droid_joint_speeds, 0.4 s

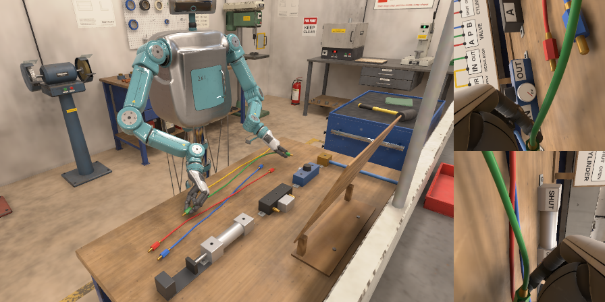R joints 19 42 -54 87 -22 -72 46, 436 -423 28, 2 -75 -66, 100 0 3, 4, tips 14 33 124, 16 59 126, 7 45 62. L joints 25 18 -64 87 -33 -68 25, 482 143 51, 44 62 -65, -83 55 -4, 0, tips 5 -38 122, 21 -56 125, 7 -45 63. Torso joints 438. Base. Camera 1094 -918 653, -62 66 -44, 74 68 -2

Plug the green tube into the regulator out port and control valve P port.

[0.00, 0.00, 0.00, 0.01, 0.00, 0.00, 0.00, 1.00, 0.000, 0.000, 0.000, 0.000, 0.000, 0.000, 0.000, 0.000, 0.000, -0.05, -0.21, 0.12, -0.25, -0.14, -0.48, 0.30, 1.00, 0.003, 0.003, 0.002, 0.000, -0.007, 0.003, 0.000, 0.000, 0.000, -0.001, 0.000, 0.000, 0.000]
